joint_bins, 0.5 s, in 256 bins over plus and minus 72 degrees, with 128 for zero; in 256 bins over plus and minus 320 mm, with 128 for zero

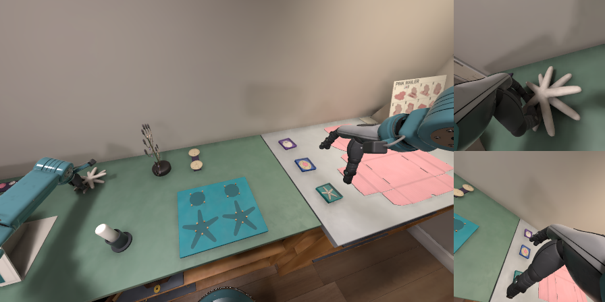R joints 53 63 -23 138 62 -101 52, 424 -286 275, 0 0 -100, 100 0 0, 96, tips 15 -12 123, 21 106 124, 4 106 125. L joints 38 51 -24 59 23 -62 63, 520 625 5, 1 0 -100, -46 -89 0, 1, tips 18 -34 106, 18 -57 107, 6 -43 65. Torso joints 291. Base. Head 0 44. Camera 156 -1 570, 72 0 -70, 0 -100 0

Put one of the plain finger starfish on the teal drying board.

128 128 128 128 128 128 128 255 128 128 128 128 128 128 128 128 128 127 131 129 134 129 124 128 1 128 128 128 128 128 128 128 128 127 128 128 128 128 128 128
